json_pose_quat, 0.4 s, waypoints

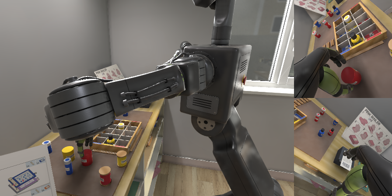R 402 -301 1050, -1 -1 -100, 92 40 -1, 96, tips 15 -12 123, 21 106 124, 4 106 125, -13 107 122, -28 104 102. L 391 361 879, 0 0 -100, -56 83 0, 54, tips 15 -12 125, 24 -81 125, 6 -81 125, -10 -40 66, -21 -39 59. Base. Camera -159 684 1301, 56 -76 -33, -80 -60 0
{"right": {"position": [0.402, -0.301, 1.050], "rotation": [0.002, -0.547, -0.837, 0.005], "gripper": 0.096, "thumb": [0.015, -0.012, 0.123], "index": [0.021, 0.106, 0.124], "middle": [0.004, 0.106, 0.125], "ring": [-0.013, 0.107, 0.122], "little": [-0.028, 0.104, 0.102]}, "left": {"position": [0.391, 0.361, 0.879], "rotation": [0.001, 0.293, -0.956, 0.000], "gripper": 0.054, "thumb": [0.015, -0.012, 0.125], "index": [0.024, -0.081, 0.125], "middle": [0.006, -0.081, 0.125], "ring": [-0.010, -0.040, 0.066], "little": [-0.021, -0.039, 0.059]}, "base": [0.000, 0.000, 0.000]}

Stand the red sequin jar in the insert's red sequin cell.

{"right": {"rotation": [0.003, -0.547, -0.837, 0.005]}, "left": {"position": [0.392, 0.361, 0.861], "rotation": [0.002, 0.293, -0.956, -0.001], "gripper": 0.043, "thumb": [0.015, -0.017, 0.125], "index": [0.024, -0.075, 0.125], "middle": [0.006, -0.075, 0.125]}}
